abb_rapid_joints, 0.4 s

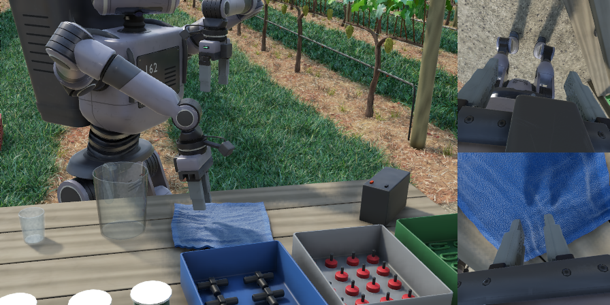R joints -50 134 26 93 -62 50 14, 499 -362 60, 16 5 -99, 17 -98 -2, 30. L joints 124 7 -93 92 -57 90 -95, 341 -19 248, 0 0 -100, 0 -100 0, 94. Torso joints 380. Camera 1093 -1405 617, -42 84 -34, 89 46 2
T_ROB_R: MoveAbsJ [-50.3,134.4,26.4,92.6,-61.7,50.1,14.2], vmax, fine, tool0;
T_ROB_R: g_MoveTo 29.6;
T_ROB_L: MoveAbsJ [123.5,6.8,-92.5,92.3,-56.7,90.3,-95.1], vmax, fine, tool0;
T_ROB_L: g_MoveTo 94.0;
Set_torso [379.8];

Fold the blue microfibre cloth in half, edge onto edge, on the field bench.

T_ROB_R: MoveAbsJ [-51.0,137.9,29.2,102.9,-67.3,41.0,13.0], vmax, fine, tool0;
T_ROB_L: MoveAbsJ [123.5,6.8,-92.5,92.3,-56.7,90.3,-95.0], vmax, fine, tool0;
